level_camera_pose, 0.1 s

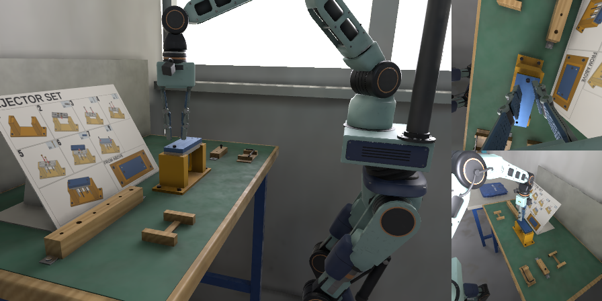R -130 191 891, -1 100 -2, -98 -1 -20, 26. Base. Camera 346, 0 26 97, 100 -2 0
R467548473499600498402499480026 B500500500

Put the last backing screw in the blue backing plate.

R470546481500600498406499467026
